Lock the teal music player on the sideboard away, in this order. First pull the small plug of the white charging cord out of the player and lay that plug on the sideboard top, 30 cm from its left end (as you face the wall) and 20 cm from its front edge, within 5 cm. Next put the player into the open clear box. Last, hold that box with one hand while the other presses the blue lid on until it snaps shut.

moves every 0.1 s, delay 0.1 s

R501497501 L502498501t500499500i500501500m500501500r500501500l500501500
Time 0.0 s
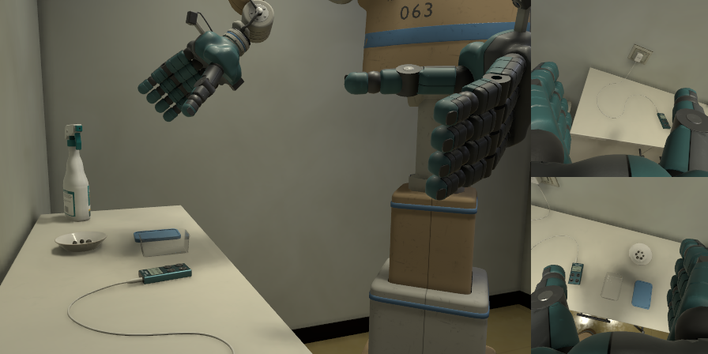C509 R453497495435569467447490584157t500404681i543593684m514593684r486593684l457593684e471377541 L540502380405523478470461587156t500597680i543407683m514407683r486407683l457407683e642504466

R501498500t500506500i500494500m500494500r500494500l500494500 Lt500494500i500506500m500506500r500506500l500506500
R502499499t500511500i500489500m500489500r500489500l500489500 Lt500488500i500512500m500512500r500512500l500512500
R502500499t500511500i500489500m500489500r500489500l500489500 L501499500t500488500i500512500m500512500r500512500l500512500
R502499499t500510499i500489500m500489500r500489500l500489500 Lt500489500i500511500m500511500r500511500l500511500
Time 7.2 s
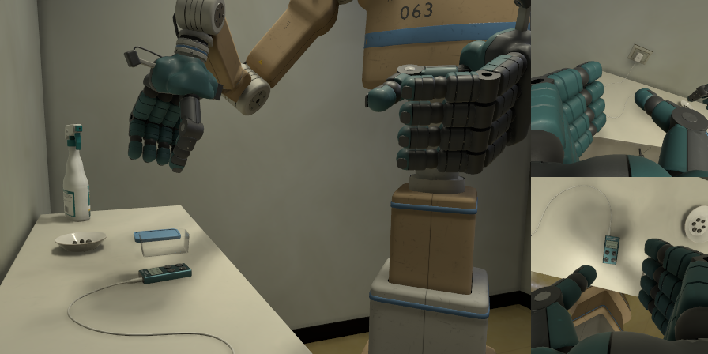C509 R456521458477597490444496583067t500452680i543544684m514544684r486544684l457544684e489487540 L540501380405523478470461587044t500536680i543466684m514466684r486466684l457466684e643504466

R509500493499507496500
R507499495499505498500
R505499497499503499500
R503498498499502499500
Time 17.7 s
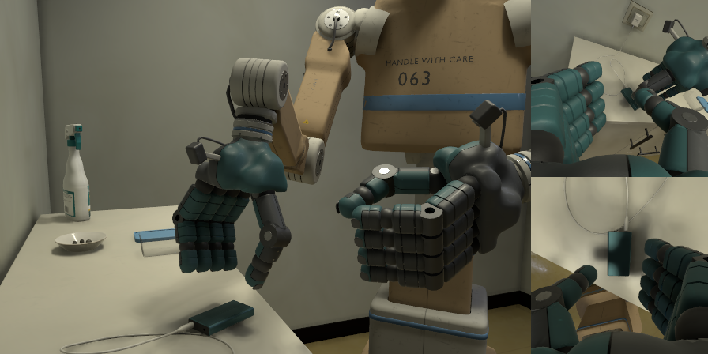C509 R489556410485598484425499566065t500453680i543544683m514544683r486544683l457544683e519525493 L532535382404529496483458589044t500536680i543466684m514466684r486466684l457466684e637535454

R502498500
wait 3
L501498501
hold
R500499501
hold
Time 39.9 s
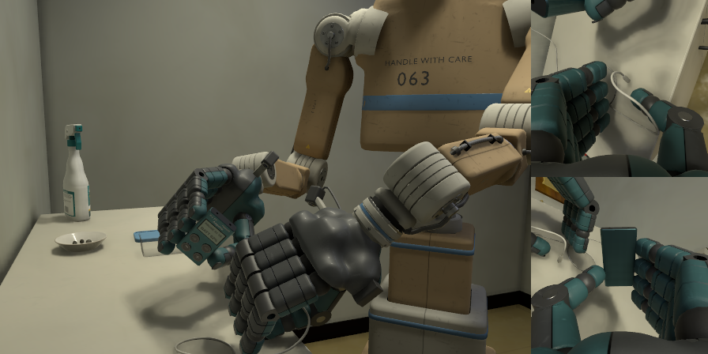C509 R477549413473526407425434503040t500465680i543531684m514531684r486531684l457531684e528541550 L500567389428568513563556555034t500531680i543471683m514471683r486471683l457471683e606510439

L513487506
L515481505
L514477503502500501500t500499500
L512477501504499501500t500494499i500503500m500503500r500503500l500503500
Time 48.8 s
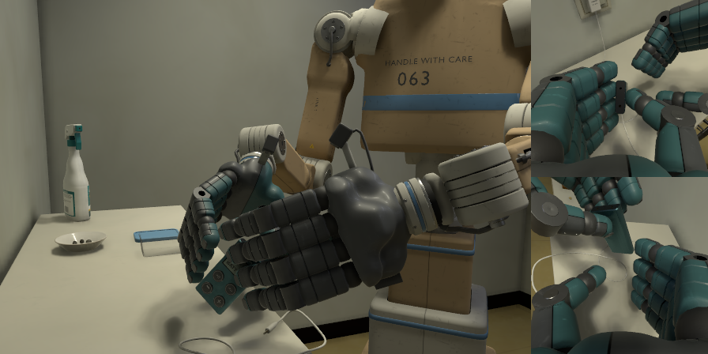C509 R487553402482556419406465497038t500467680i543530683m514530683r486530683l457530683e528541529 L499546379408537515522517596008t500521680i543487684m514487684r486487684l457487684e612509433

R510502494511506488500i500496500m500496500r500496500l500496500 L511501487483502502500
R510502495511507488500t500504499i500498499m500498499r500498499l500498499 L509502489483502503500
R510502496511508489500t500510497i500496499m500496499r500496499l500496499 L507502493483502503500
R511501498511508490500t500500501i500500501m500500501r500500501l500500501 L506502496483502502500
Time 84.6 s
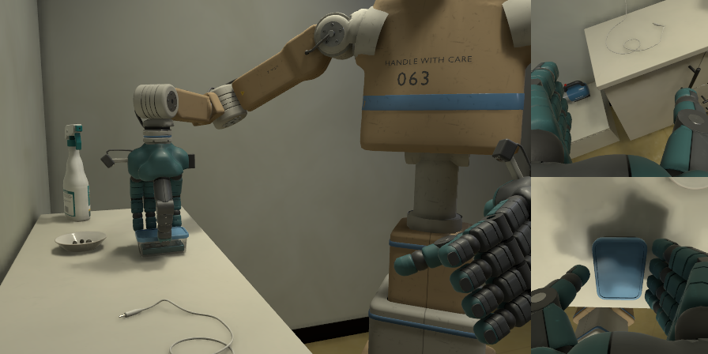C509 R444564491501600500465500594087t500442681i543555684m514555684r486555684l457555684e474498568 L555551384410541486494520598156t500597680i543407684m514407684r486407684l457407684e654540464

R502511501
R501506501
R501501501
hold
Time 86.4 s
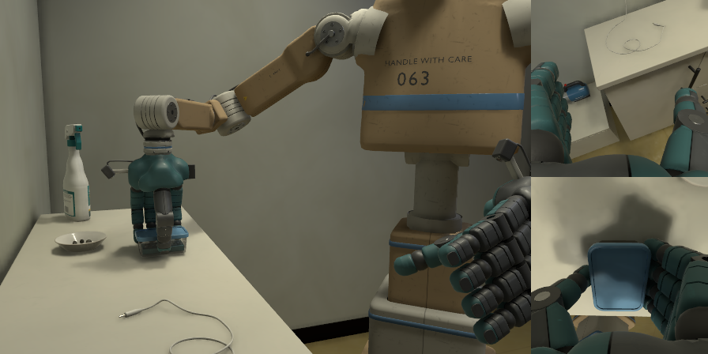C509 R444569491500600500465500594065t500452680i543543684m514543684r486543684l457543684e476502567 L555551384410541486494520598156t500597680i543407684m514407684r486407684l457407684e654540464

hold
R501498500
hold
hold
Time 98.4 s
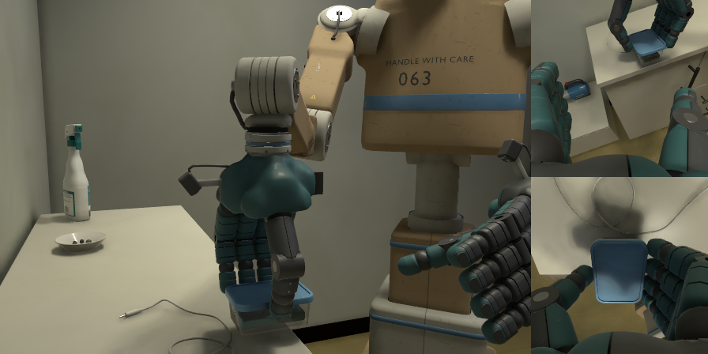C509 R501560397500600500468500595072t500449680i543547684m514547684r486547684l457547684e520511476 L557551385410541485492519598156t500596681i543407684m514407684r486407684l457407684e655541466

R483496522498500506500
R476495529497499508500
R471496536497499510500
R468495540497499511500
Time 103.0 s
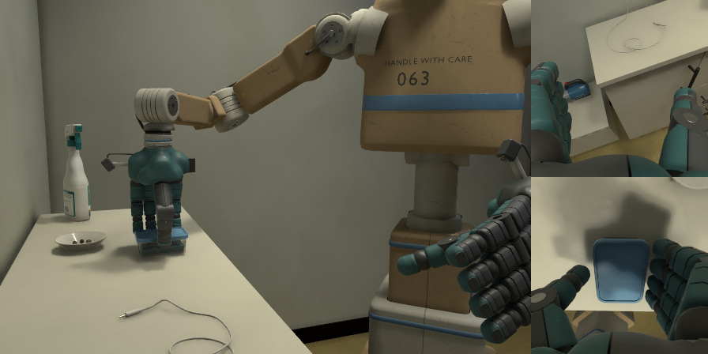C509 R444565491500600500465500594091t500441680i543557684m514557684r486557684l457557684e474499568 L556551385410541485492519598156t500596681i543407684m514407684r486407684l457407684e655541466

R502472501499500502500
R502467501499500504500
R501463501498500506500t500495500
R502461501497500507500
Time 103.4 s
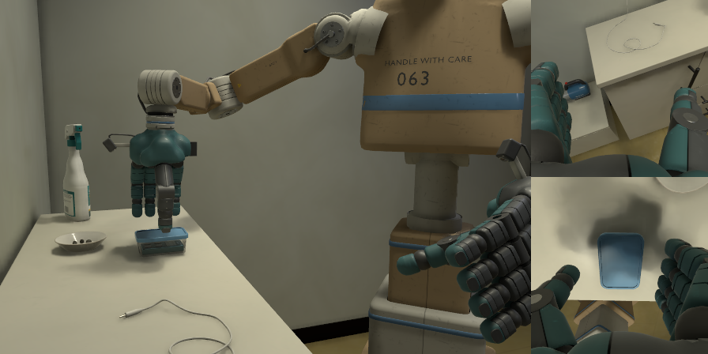C509 R444554491496600499465500594121t500426681i543572684m514572684r486572684l457572684e470490571 L556551385410541485492519598156t500596681i543407684m514407684r486407684l457407684e655541466

R502464502497501507500
R502469502498500506500
R502477501498500504500
R501485501
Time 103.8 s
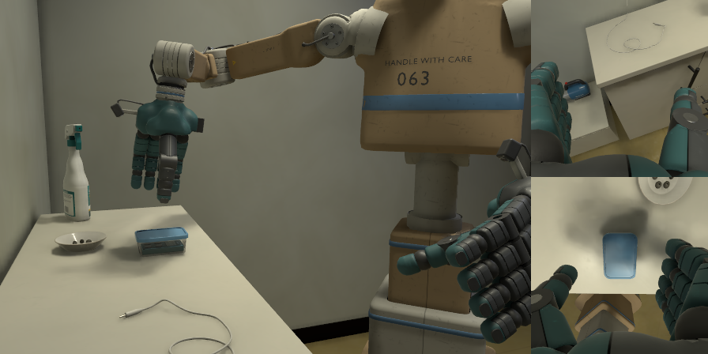C509 R444539491486599495466500594124t500423681i543573684m514573684r486573684l457573684e466469576 L557551385410541485492519598156t500596681i543407684m514407684r486407684l457407684e655540466

R501492501499500501500
hold
hold
hold
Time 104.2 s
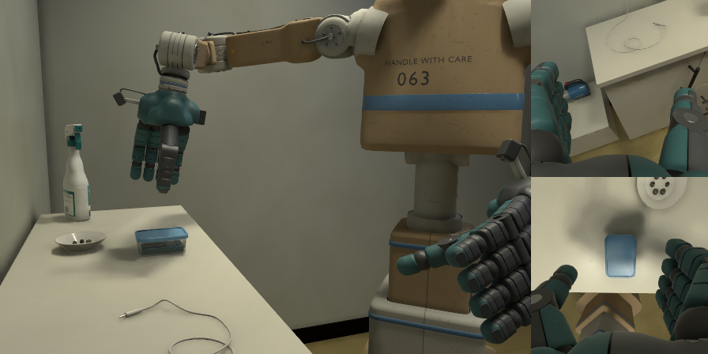C509 R444536490483598494466500594124t500423681i543573684m514573684r486573684l457573684e465461576 L556551385410541485492519598156t500596681i543407684m514407684r486407684l457407684e655541466

hold
hold
R501497503
hold
hold
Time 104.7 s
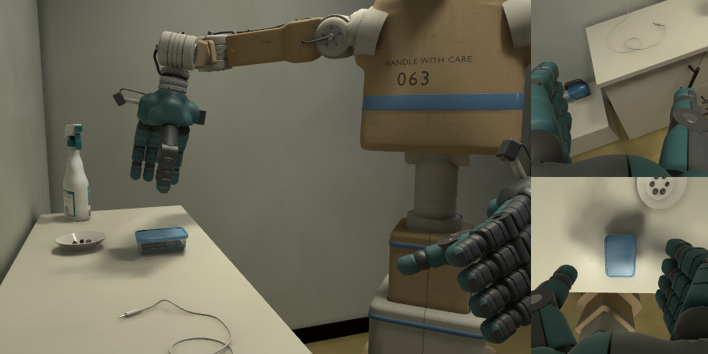C509 R444536491484598494466500594124t500423681i543573684m514573684r486573684l457573684e465461577 L556551385410541485492519598156t500596681i543407684m514407684r486407684l457407684e655541466

hold
hold
hold
hold
R502498502
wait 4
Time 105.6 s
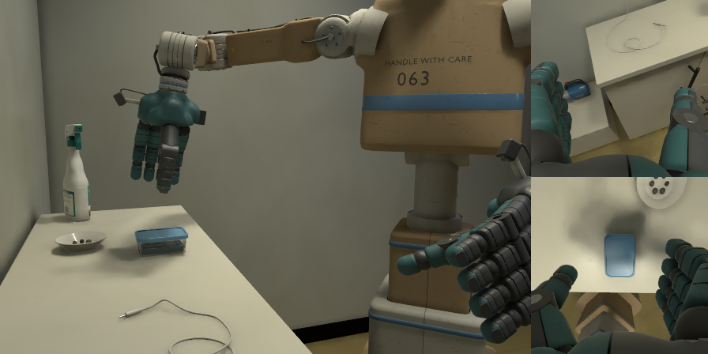C509 R445536491484598494466500594124t500423681i543573684m514573684r486573684l457573684e465460577 L556551385410541485492519598156t500596681i543407684m514407684r486407684l457407684e655541466

hold
hold
hold
hold
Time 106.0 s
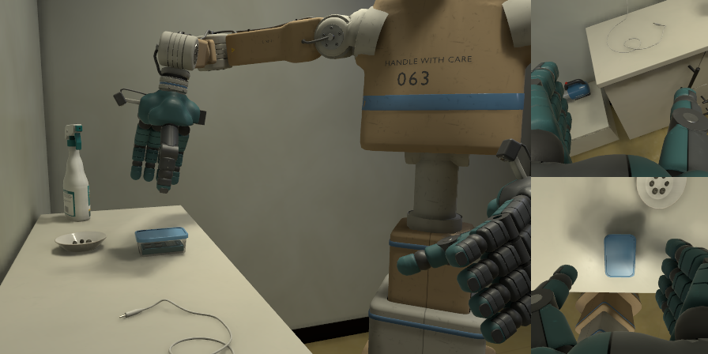C509 R444536491484598494466500594124t500423681i543573684m514573684r486573684l457573684e465460577 L556551385410541485492519598156t500596681i543407684m514407684r486407684l457407684e655541466

hold
hold
hold
hold
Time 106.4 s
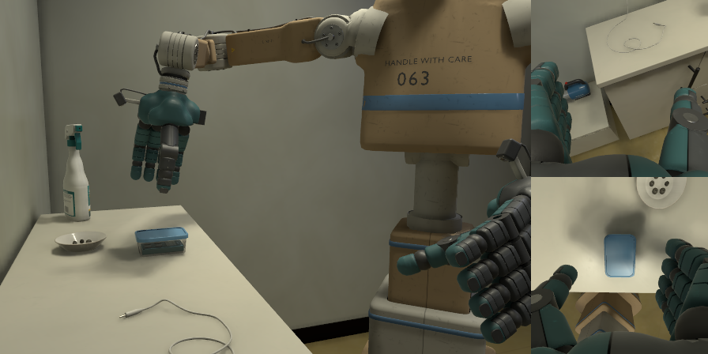C509 R444536491484598494466500594124t500423681i543573684m514573684r486573684l457573684e465460577 L556551385410541485492519598156t500596681i543407684m514407684r486407684l457407684e655541466

done
